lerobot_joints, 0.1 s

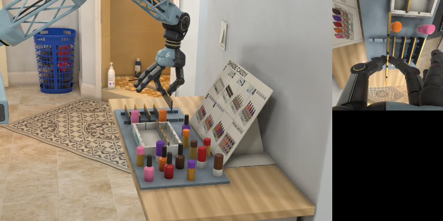R joints 21 53 48 85 -38 65 -137, 788 116 131, -10 2 -100, -98 15 10, 0, tips 0 -12 175, 30 116 164, 0 10 177, -30 116 164. Torso joints 547. Camera 105 -1649 738, 34 88 -34, 94 -35 4
{"j1.pos": 20.7, "j2.pos": 53.3, "j3.pos": 47.8, "j4.pos": 84.8, "j5.pos": -38.2, "j6.pos": 65.1, "j7.pos": -136.7, "grip.pos": 0, "thumb_x.pos": 0.0, "thumb_y.pos": -12.4, "thumb_z.pos": 174.9, "index_x.pos": 30.3, "index_y.pos": 115.8, "index_z.pos": 164.2, "middle_x.pos": 0.0, "middle_y.pos": 9.6, "middle_z.pos": 177.0, "ring_x.pos": -30.3, "ring_y.pos": 115.8, "ring_z.pos": 163.7, "t1.pos": 546.6}

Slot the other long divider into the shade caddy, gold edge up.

{"j1.pos": 27.0, "j2.pos": 50.2, "j3.pos": 50.1, "j4.pos": 90.3, "j5.pos": -37.2, "j6.pos": 64.3, "j7.pos": -138.9, "grip.pos": 0, "thumb_x.pos": 0.0, "thumb_y.pos": -3.3, "thumb_z.pos": 171.4, "index_x.pos": 30.3, "index_y.pos": 107.8, "index_z.pos": 169.2, "middle_x.pos": 0.0, "middle_y.pos": -4.9, "middle_z.pos": 170.4, "ring_x.pos": -30.3, "ring_y.pos": 107.8, "ring_z.pos": 168.7, "t1.pos": 548.0}
